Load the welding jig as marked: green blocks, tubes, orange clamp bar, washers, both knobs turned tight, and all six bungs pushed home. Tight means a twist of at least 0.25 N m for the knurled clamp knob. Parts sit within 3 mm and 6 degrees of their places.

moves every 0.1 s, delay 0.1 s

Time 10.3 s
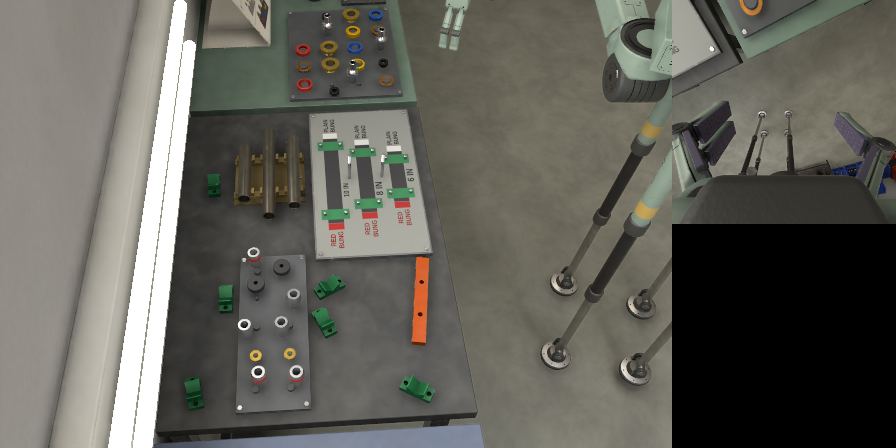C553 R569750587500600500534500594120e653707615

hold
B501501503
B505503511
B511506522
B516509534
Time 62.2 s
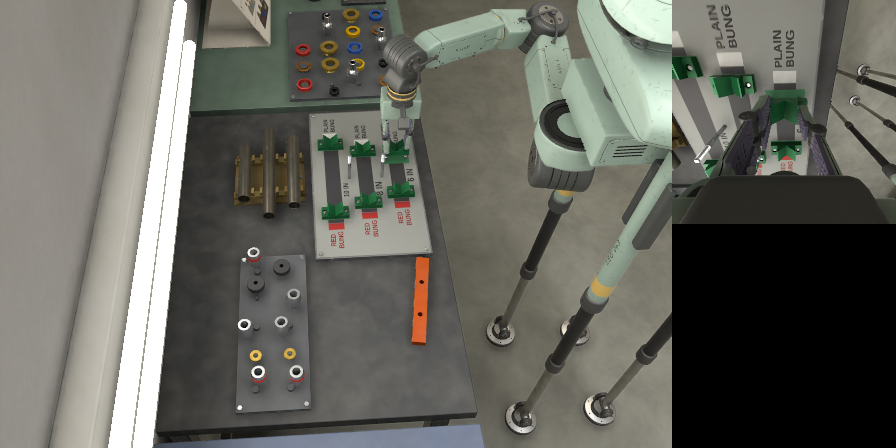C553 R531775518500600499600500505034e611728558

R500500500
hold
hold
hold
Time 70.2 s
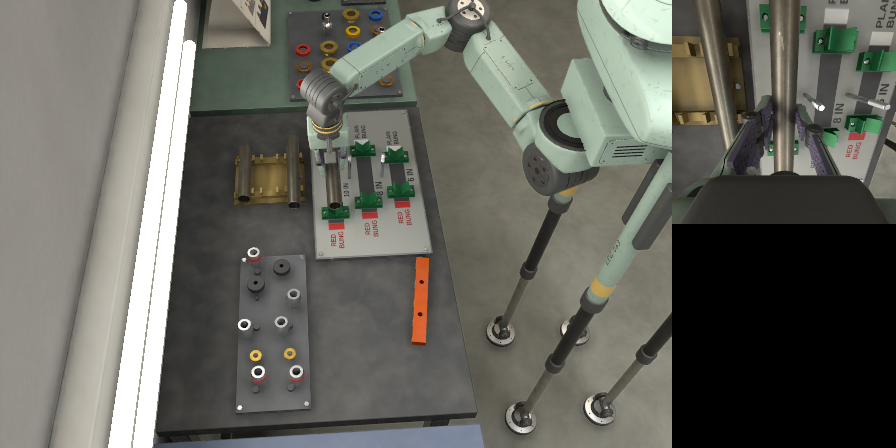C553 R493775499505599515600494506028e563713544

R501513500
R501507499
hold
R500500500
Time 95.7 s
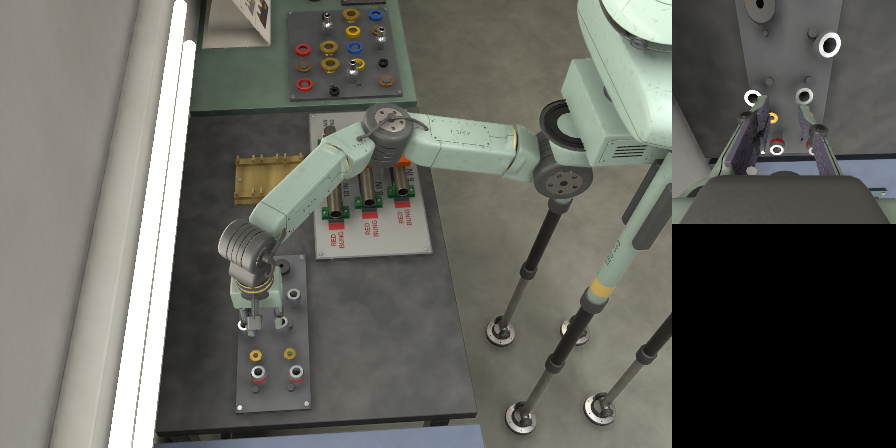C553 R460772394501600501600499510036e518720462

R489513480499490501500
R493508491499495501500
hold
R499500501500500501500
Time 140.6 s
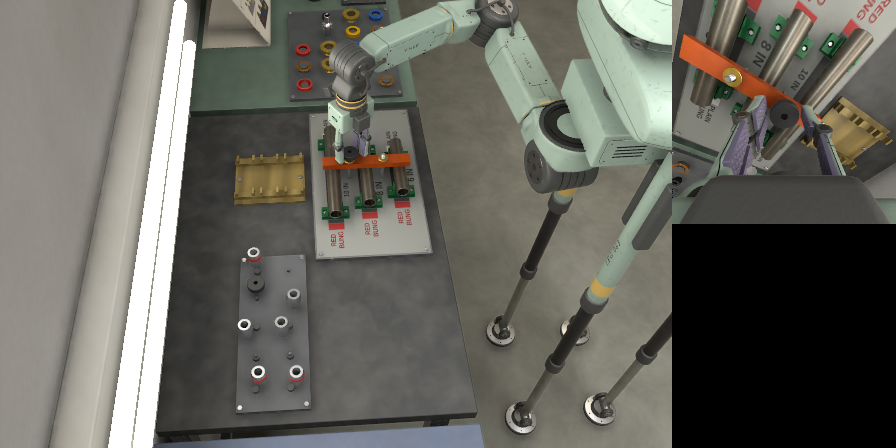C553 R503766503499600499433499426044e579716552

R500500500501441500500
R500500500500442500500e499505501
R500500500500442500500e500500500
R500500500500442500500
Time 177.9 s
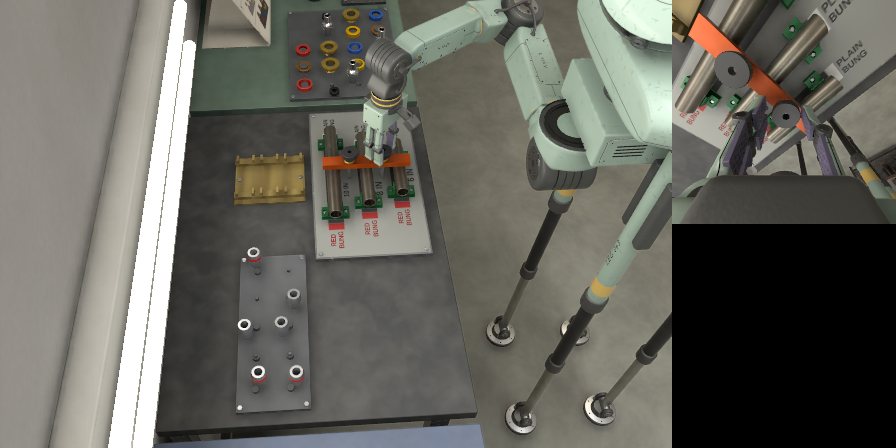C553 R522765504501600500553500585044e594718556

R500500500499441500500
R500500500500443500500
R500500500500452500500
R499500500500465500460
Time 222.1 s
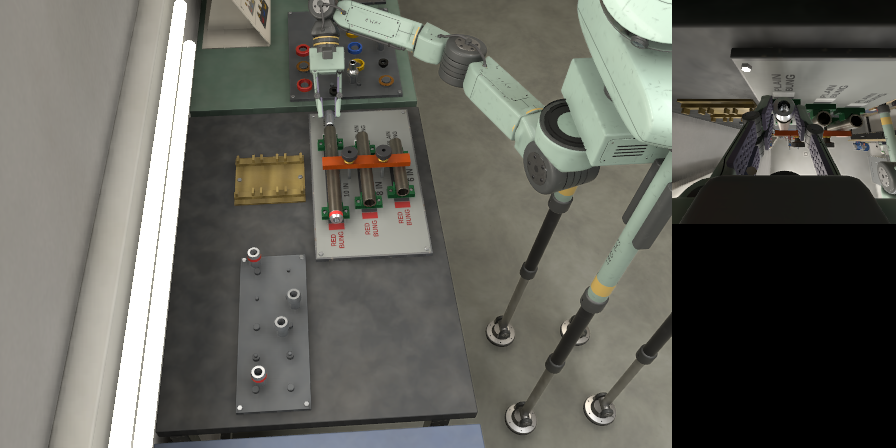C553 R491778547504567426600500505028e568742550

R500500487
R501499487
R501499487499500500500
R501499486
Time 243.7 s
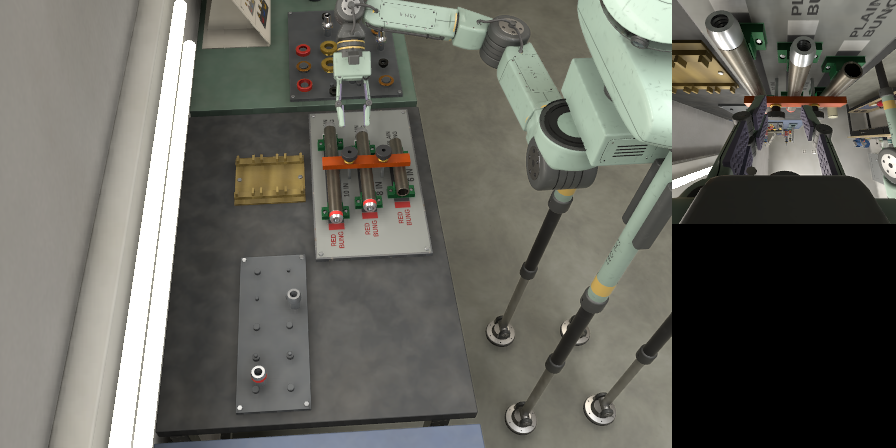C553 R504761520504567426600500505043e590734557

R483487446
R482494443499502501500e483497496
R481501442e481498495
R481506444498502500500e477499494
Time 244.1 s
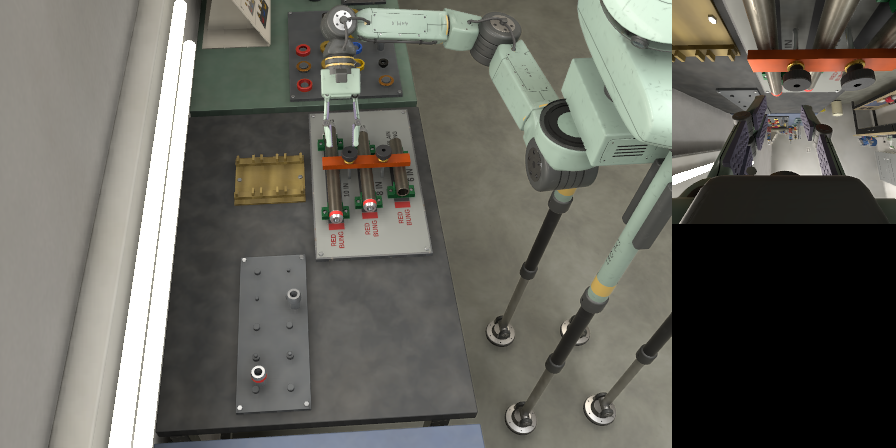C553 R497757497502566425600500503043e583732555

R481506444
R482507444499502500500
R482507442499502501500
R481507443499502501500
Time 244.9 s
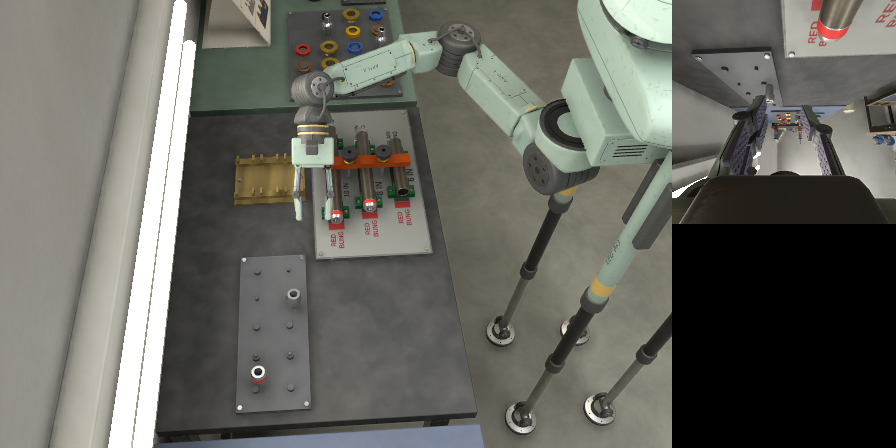C553 R482762450500564423600499499043e557730544

R480507443499502501500e464498473
R480507444e465499471
R480507443499502501500e466496468
R481508443499502501500
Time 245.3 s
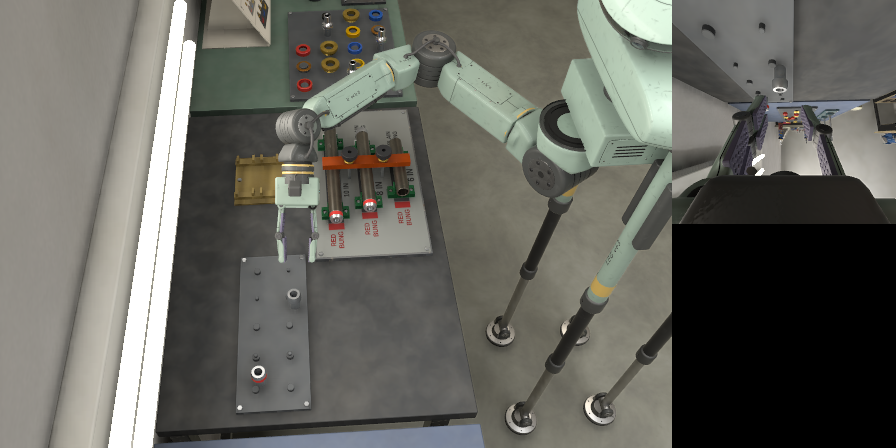C553 R474764427499564423600500498043e542729531

R481507443499502500500
R480507444499502500500
R480507443499502501500
R480508443499502501500
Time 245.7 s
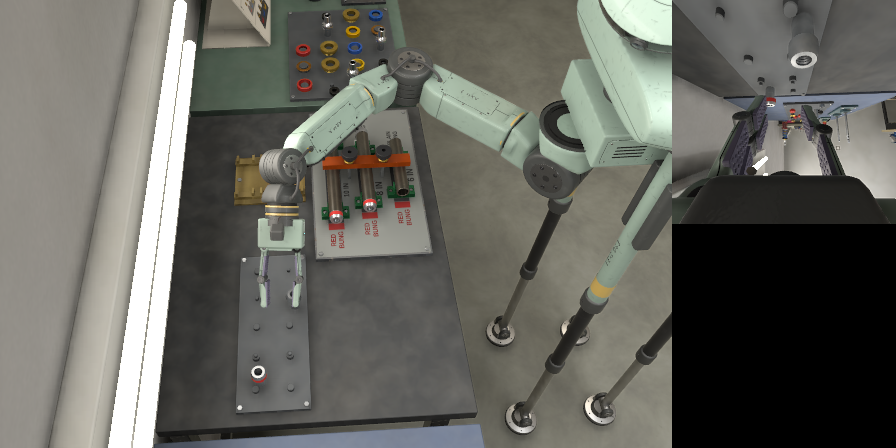C553 R468767406497563422600499496043e532729519

R482508447499502501500
R485507458
R489505471500502501500
R493503487
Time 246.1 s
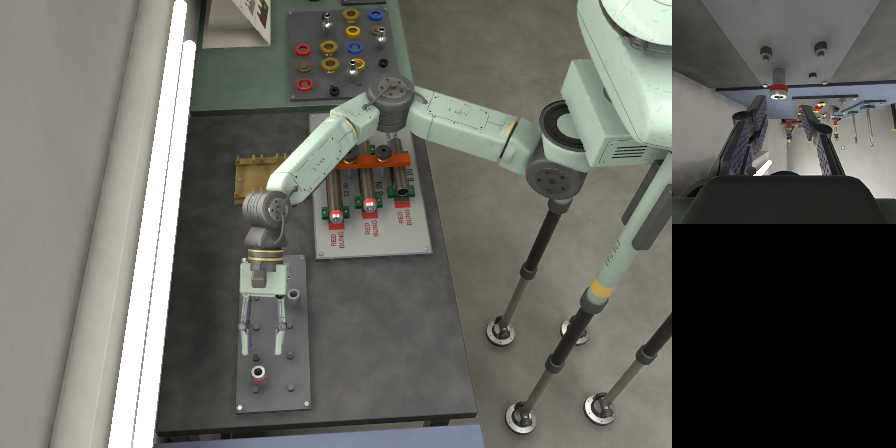C553 R461770383496562421600500494043e521731499

hold
hold
hold
R500500500
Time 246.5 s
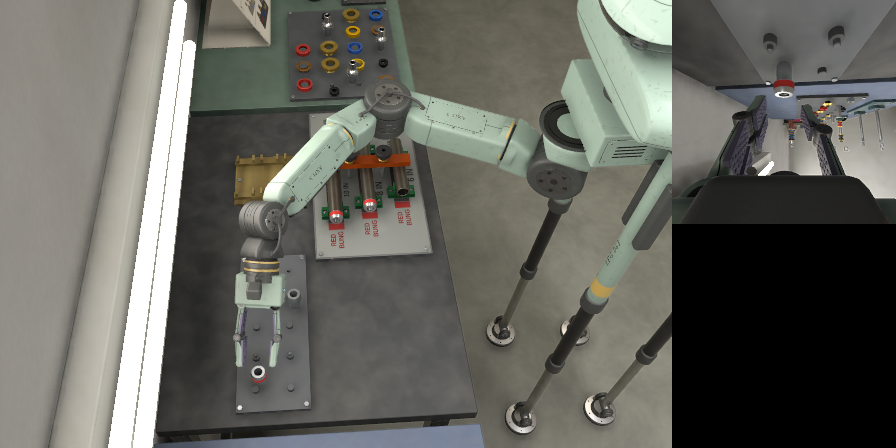C553 R460770381494562422600500493043e521731498

hold
R500505500
R500514500
R500521500
R499522500
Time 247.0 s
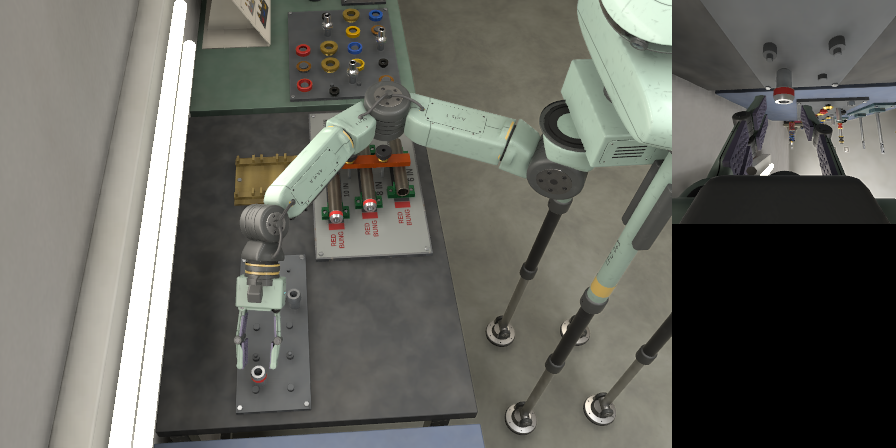C553 R460775381494562422600500493043e521733498

R500518500500500500460
R500511500500500500460
R500504500500500500460
R500501500500500500463
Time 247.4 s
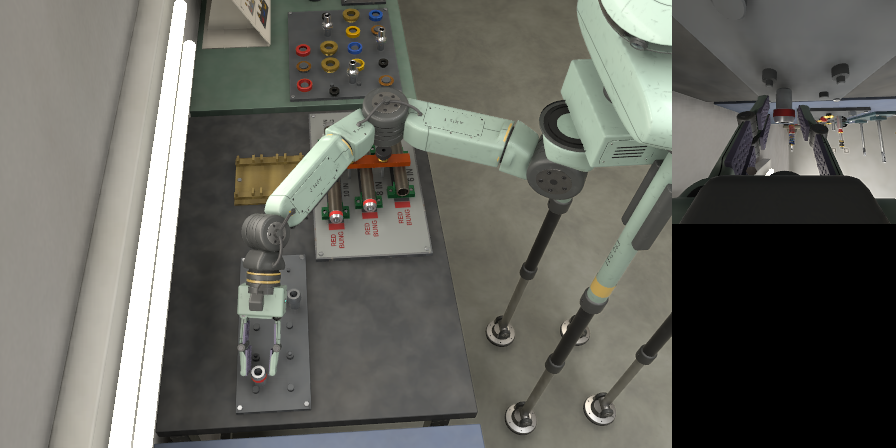C553 R459780381495562421600500493029e521736498

R500500500
hold
hold
hold
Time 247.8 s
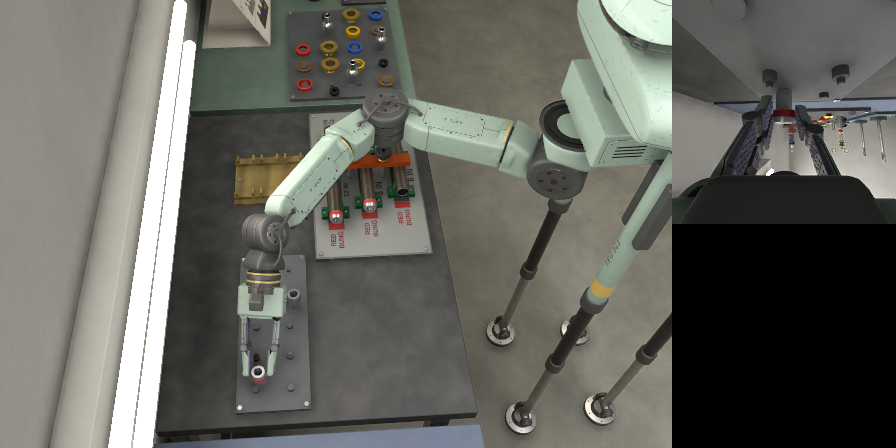C553 R459780381495562421600500493028e521736498

hold
R500494500
R502487502501500500500
R508479509505500500500
R515476519510500500500
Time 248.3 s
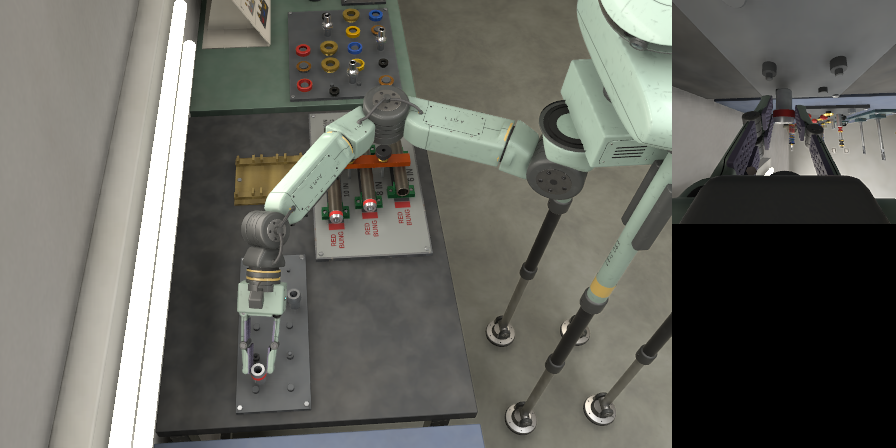C553 R460777382494563422600500493028e521735499

R524478529515499500500e513450514
R529484536518499500500
R532487539520499500500
R534489541521499500500e519465515
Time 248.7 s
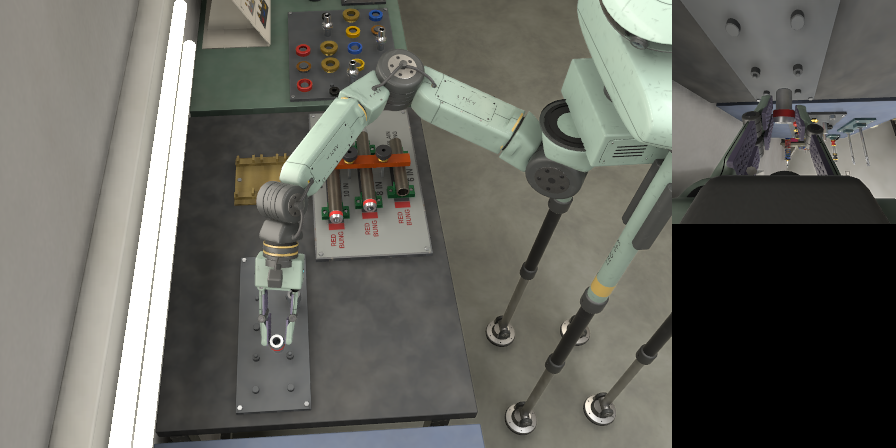C553 R472768396494580440600503494028e528711506

R534489540520498500500e515482516
R533490541520498500500e511495516
R533493541521498499500e508502515
R533497540521499499500e506505513
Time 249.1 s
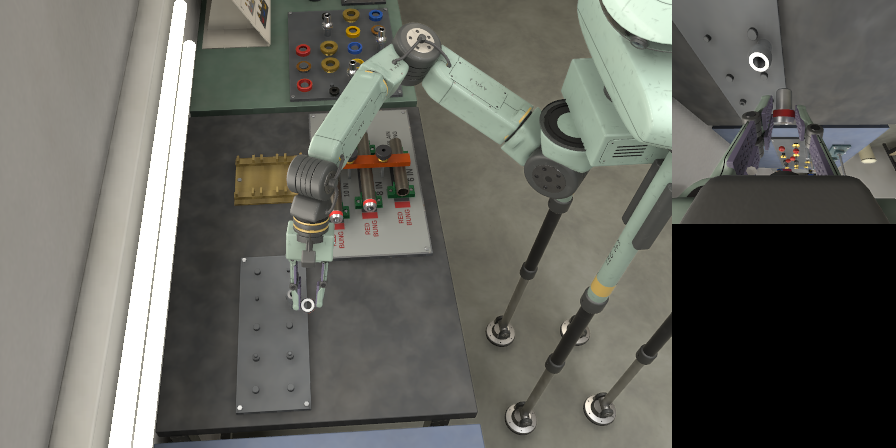C553 R485764413495593465600505497028e534707513

R533502541520499499500e506505512
R533506541520499500500e506504511
R533508542521499499500e504506510
R533508541521499499500e506497507
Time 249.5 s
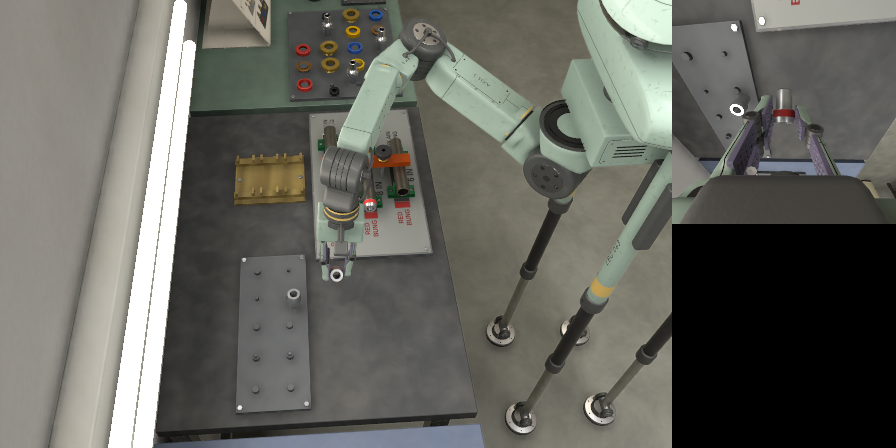C553 R499766429495600492600505499028e537708518

R534508542521499499500e510487505
R534507541521498499500e511482503
R534507541521498498500e511482502
R533508540520499498500e510485501
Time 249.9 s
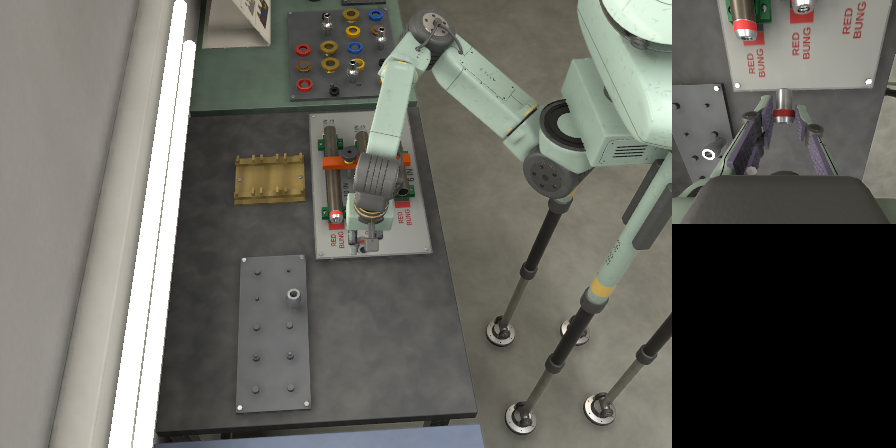C553 R513769446495598521600505503028e541702520

R534508541521500498500e504498504
R533508541520499499500e502502503
R532511539520499499500e501498500
R530513537519499498500e501492495
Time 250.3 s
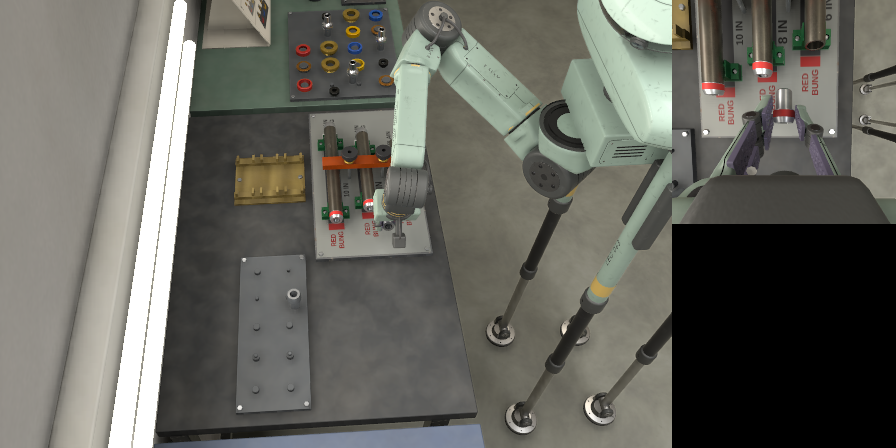C553 R525772461495590544600503505028e543701522

R524512528516499498500e498494493
R516510519511500499500
R508506509
R503502503502500499500
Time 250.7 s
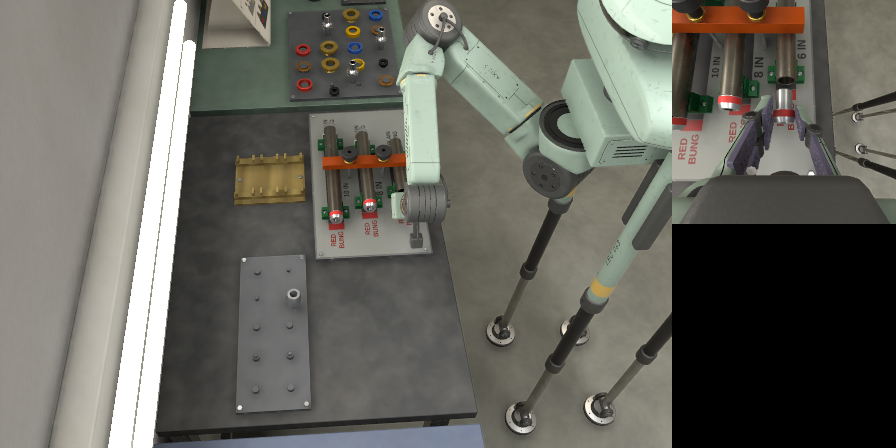C553 R534777472496579561600500506028e543699520

hold
hold
R499500504
R499500509
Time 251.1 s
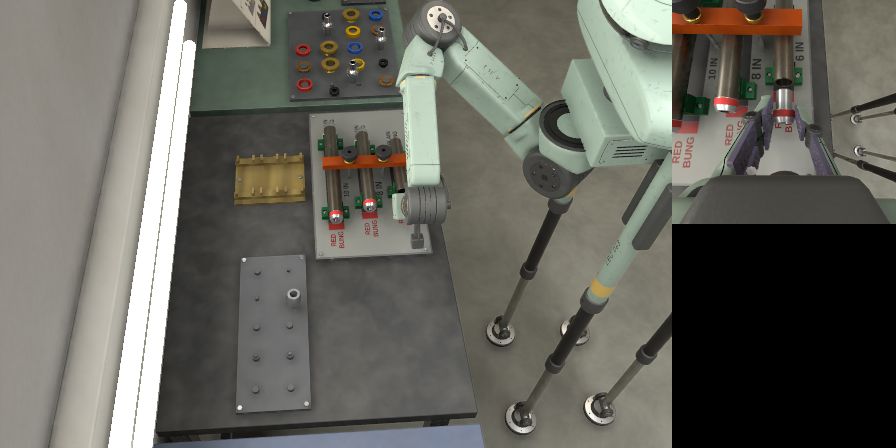C553 R534777473497579562600500506028e543699520

R499500513
R499500513
R499500513
R499500513
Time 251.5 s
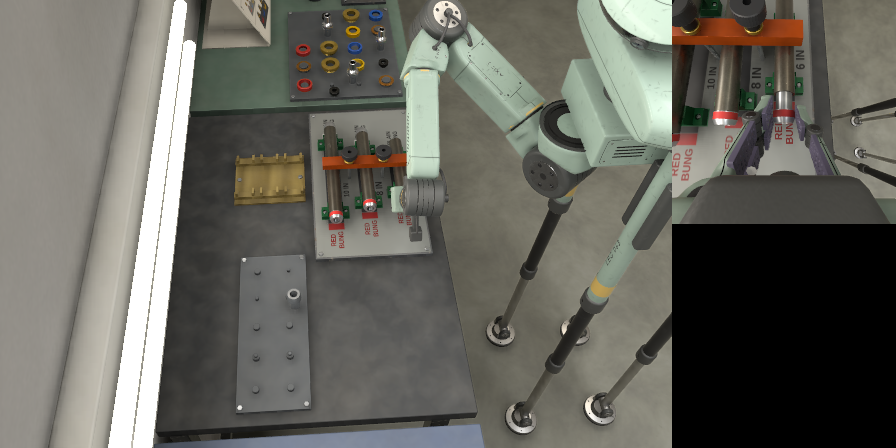C553 R533777478497579562600500506028e547699525

R499500513
R499500512
R499500511
R499500508
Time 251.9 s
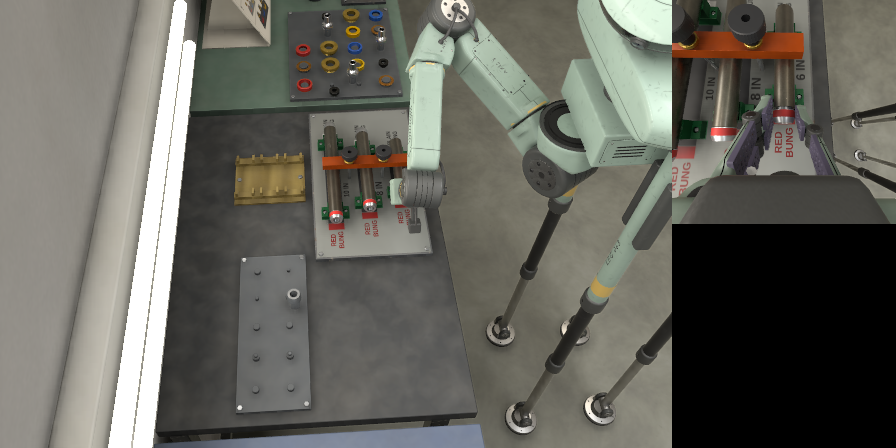C553 R533777482497579562600500506028e551699528

hold
hold
R500500501
R500500498
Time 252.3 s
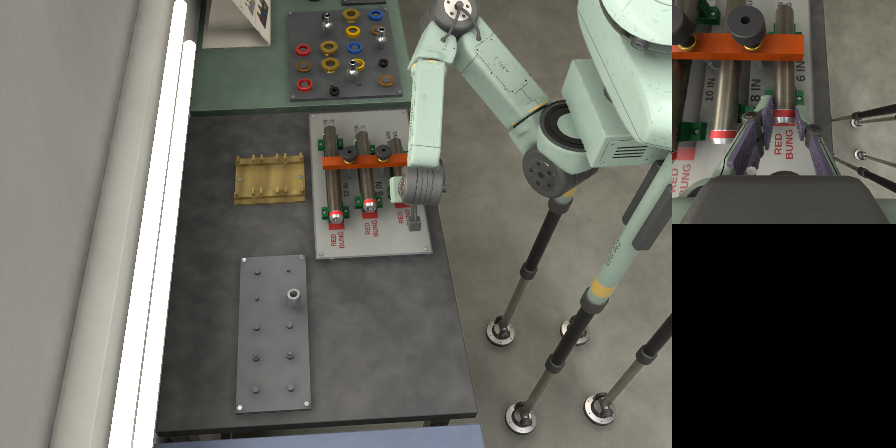C553 R533777482497579561600499506028e552699529

R500500497
hold
hold
R500500499499500500516
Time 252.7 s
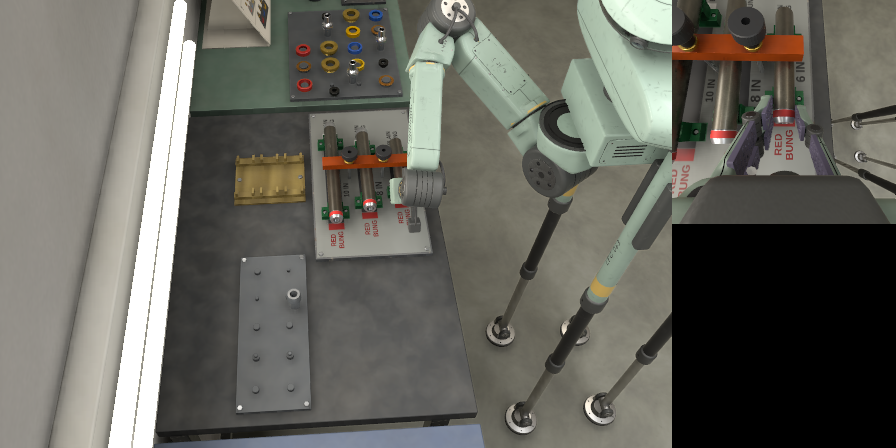C553 R533777482497578562600499506028e551699528

R499500500
hold
R500499499
R501495495
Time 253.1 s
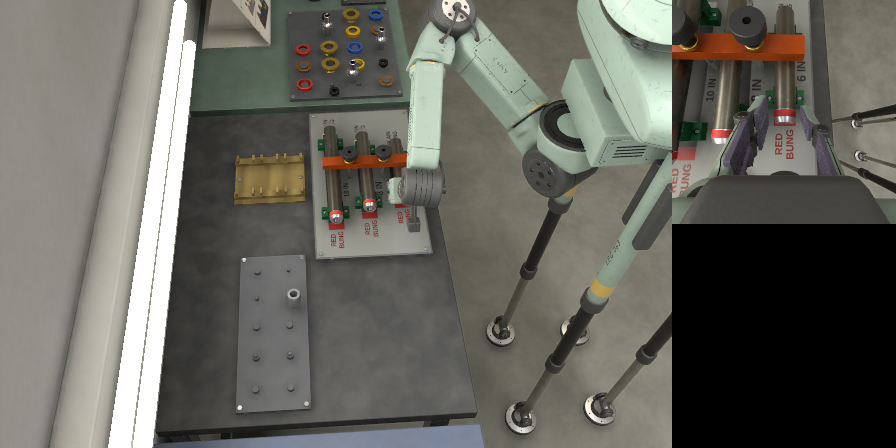C553 R533777482497579561600499506044e551699528

R500489491
R495481483500497500500
R489477475499494500500
R477480465498488500500
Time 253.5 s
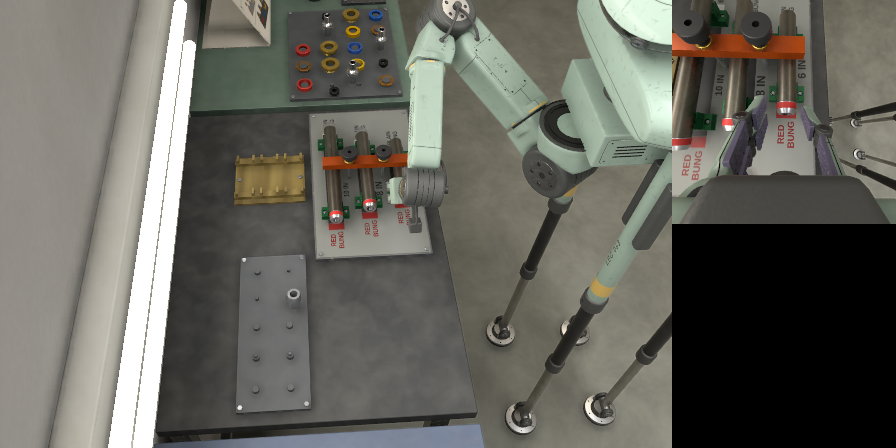C553 R531770475494579561599500510044e549696524

R467489461497484500500
R460496456498481500500
R460499456498481500500
R459500455499480501500
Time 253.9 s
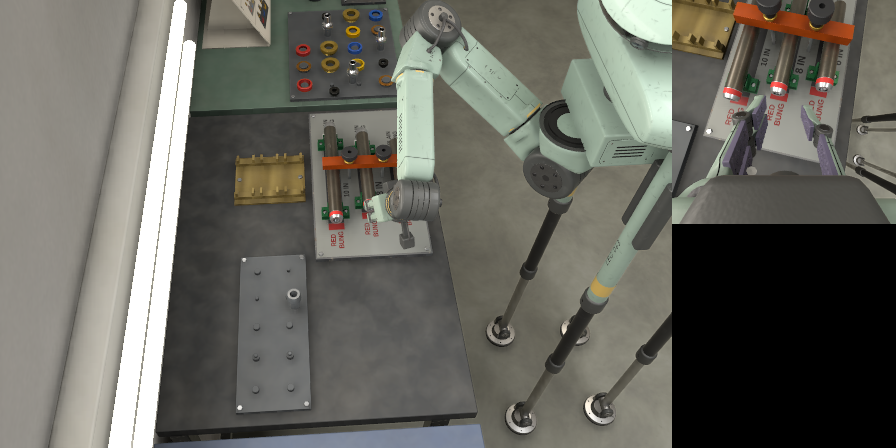C553 R516767458480581555594500534044e539697512

R459500456499480502500
R458501455500480502500
R458501455501480502500
R459501456502481503500
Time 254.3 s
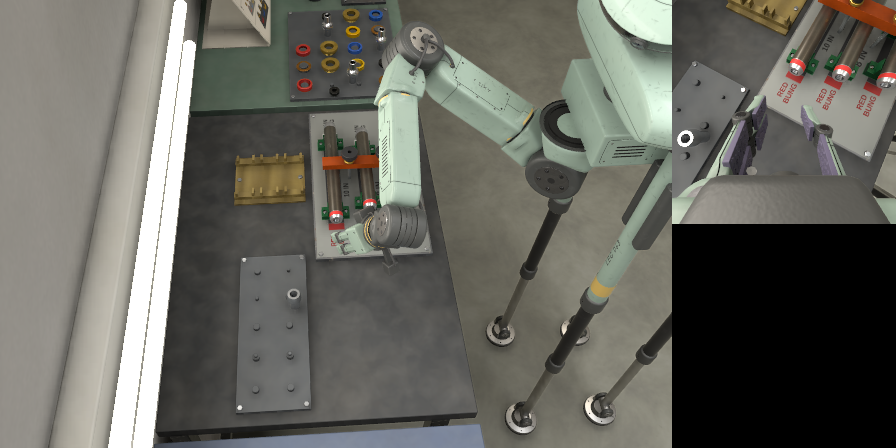C553 R499767440465580548582501558044e530699498

R458501456503481504500
R459503456503480504500
R461505458504481504500
R469507467503485503500
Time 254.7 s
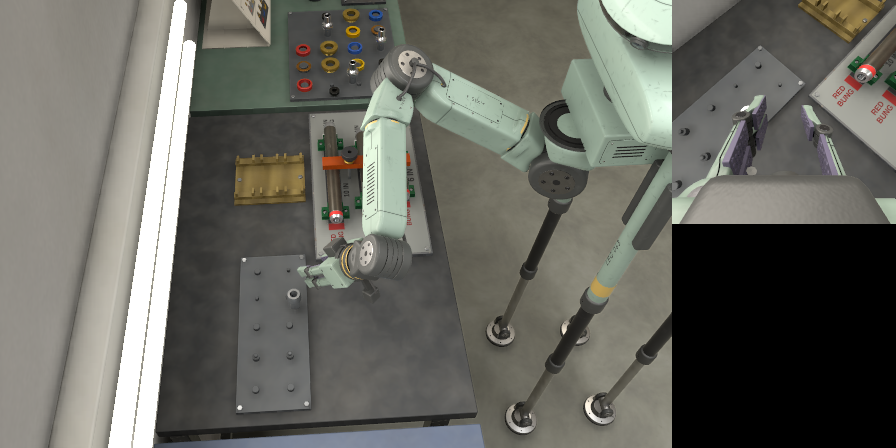C553 R483768422450576541564500577044e525701484

R479507478502490502500
R489505489501494502500
R496502497
hold
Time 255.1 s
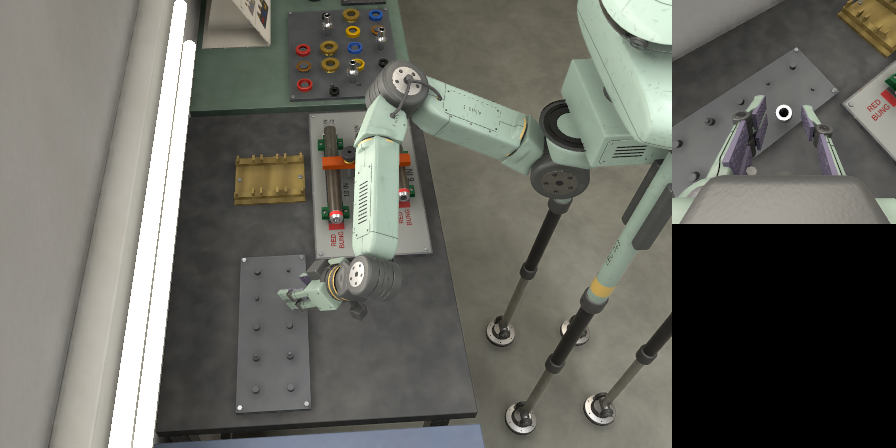C553 R477770416445574538556500583044e524703480

hold
hold
R500509500
R500518500
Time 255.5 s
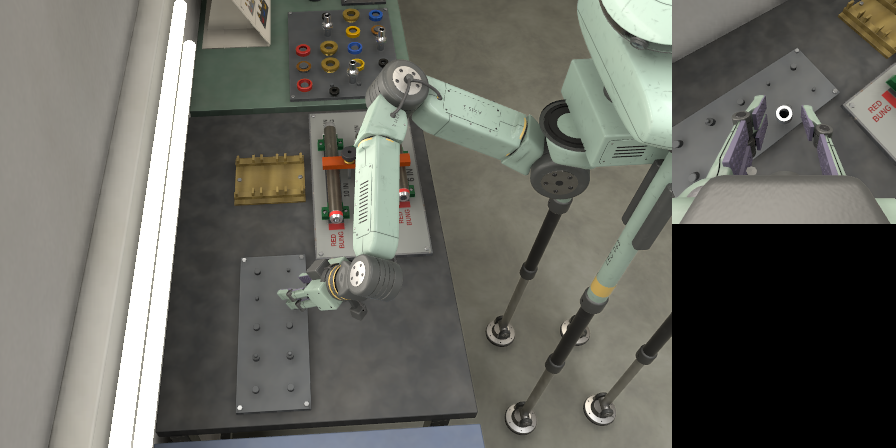C553 R477771416444574537556500583044e523703480

R500524500
R500521501500500500460
R501514500500500500460
R500507500500500500460
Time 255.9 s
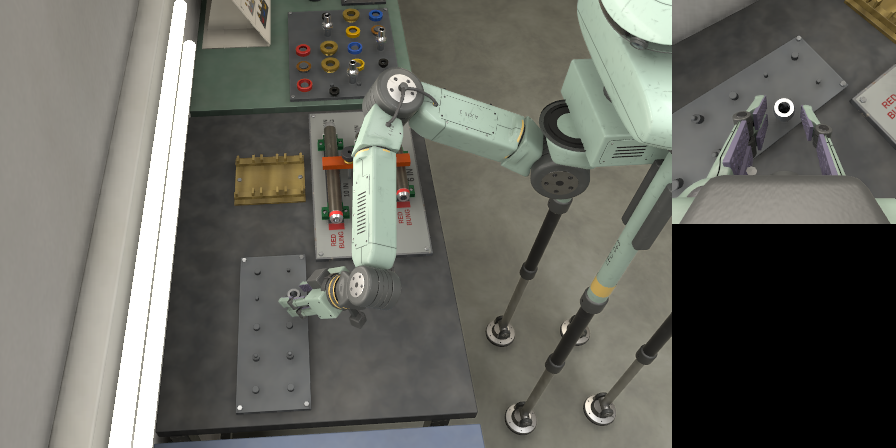C553 R477779416445574538556500583037e522707479

R500502499500499500463e498505501
R500500500
hold
hold
